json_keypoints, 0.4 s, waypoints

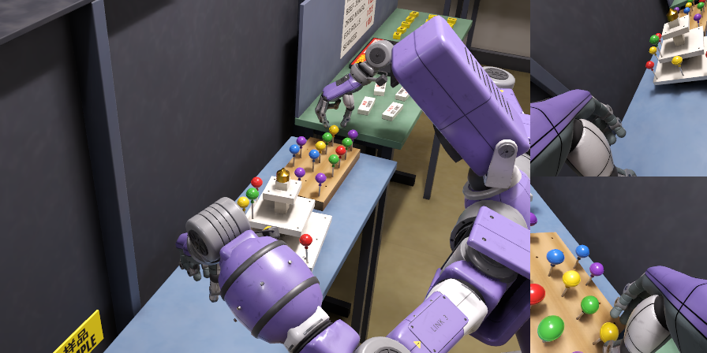R 567 -450 104, -1 0 -100, 91 42 -1, 29, tips 15 25 125, 23 68 125, 6 69 126, -10 41 66. L 489 360 216, 0 0 -100, -77 64 0, 42, tips 15 -18 124, 24 -75 126, 6 -75 126, -10 -41 66. Camera 50 1063 980, 36 -75 -55, -90 -44 2
{"right": {"points": [568.1, -449.8, 223.9, 545.2, -460.1, 104.0, 589.6, -439.6, 103.7], "thumb": [14.7, 24.7, 124.6], "index": [23.3, 68.4, 125.5], "middle": [6.3, 68.8, 125.5], "ring": [-9.9, 40.5, 65.8]}, "left": {"points": [489.5, 360.1, 335.6, 465.7, 379.8, 215.7, 513.0, 340.2, 215.6], "thumb": [14.9, -18.3, 124.4], "index": [23.7, -75.2, 125.6], "middle": [6.0, -74.9, 125.5], "ring": [-9.9, -40.6, 65.6]}}

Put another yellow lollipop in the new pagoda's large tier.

{"right": {"points": [567.8, -449.9, 208.2, 549.2, -458.2, 88.3, 585.1, -441.8, 88.1], "thumb": [14.7, 30.7, 124.6], "index": [23.3, 63.4, 125.5], "middle": [6.3, 62.8, 125.5], "ring": [-9.9, 40.0, 65.3]}, "left": {"points": [489.6, 360.2, 335.8, 465.6, 380.1, 215.9, 513.3, 340.1, 215.8], "thumb": [14.8, -17.9, 124.5], "index": [23.8, -75.6, 125.5], "middle": [5.9, -74.9, 125.5], "ring": [-9.9, -41.0, 65.4]}}
